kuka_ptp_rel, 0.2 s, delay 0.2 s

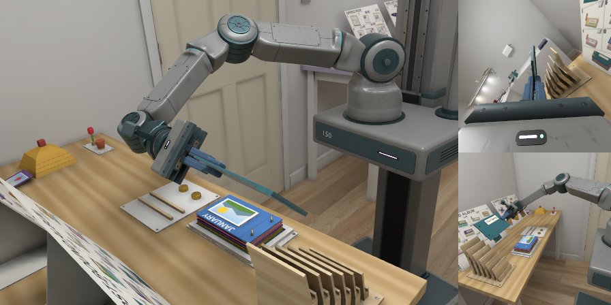R joints -148 -73 -129 67 33 80 111, 655 131 222, -22 97 -9, 69 9 -72, 3. Torso joints 542. Base. Camera 939 646 515, -47 -78 -41, -83 55 -9

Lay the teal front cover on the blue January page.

PTP_REL {A1 3.03, A2 -1.78, A3 -1.64, A4 0.67, A5 -2.57, A6 2.01, A7 7.10}
GRIP(0.0)
SET_torso({t1 0.9})
